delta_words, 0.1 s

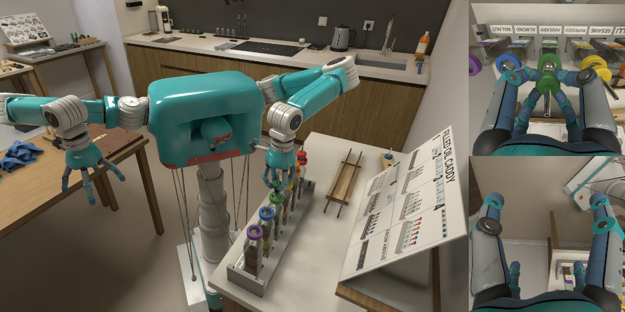R -393 487 584, 0 100 0, 95 0 32, 126, tips 0 -73 123, 72 0 123, 0 72 123, -72 0 123. L 120 534 631, -2 100 -3, -27 3 96, 26, tips 0 21 122, 19 0 123, 0 -19 123, -21 0 122. Base. Camera 1627, -1 57 82, 100 2 0

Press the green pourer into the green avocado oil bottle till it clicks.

R right 0t500500500i500500500m500500500r500500500 L down 10 close 15t500484492i476500487m500524487r522500488 B500500500
